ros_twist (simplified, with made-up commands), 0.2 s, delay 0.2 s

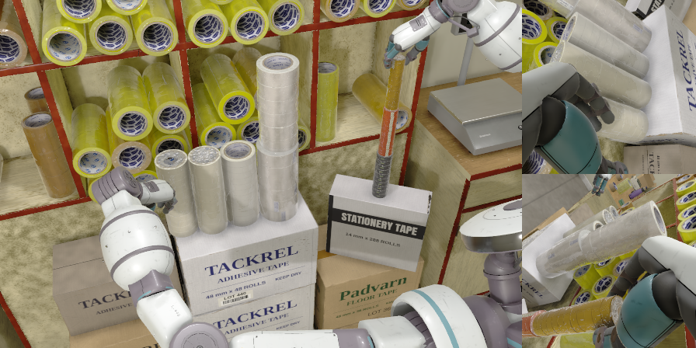R 799 -57 1377, 42 1 -91, 0 100 1, 19, tips 21 31 153, 22 85 155, 9 55 79. L 693 705 1105, 35 18 -92, -49 87 -1, 55, tips 21 -20 153, 30 -95 155, 6 -95 155. Camera -419 690 2122, 74 -20 -64, -29 -96 -4

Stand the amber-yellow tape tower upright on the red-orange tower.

right_twist: {linear: {x: 0.002, y: -0.001, z: -0.005}, angular: {x: 0.00, y: 0.00, z: 0.00}}
right_gripper: {position: 0.005}
right_thumb: {thumb_x: -0.001, thumb_y: -0.037, thumb_z: 0.010}
right_index: {index_x: -0.005, index_y: 0.038, index_z: 0.011}
right_middle: {middle_x: 0.000, middle_y: 0.005, middle_z: 0.001}
left_twist: {linear: {x: 0.000, y: 0.000, z: 0.000}, angular: {x: 0.00, y: 0.00, z: 0.00}}
left_gripper: {position: 0.056}
left_thumb: {thumb_x: 0.000, thumb_y: 0.000, thumb_z: 0.000}
left_index: {index_x: 0.000, index_y: 0.000, index_z: 0.000}
left_middle: {middle_x: 0.000, middle_y: 0.000, middle_z: 0.000}
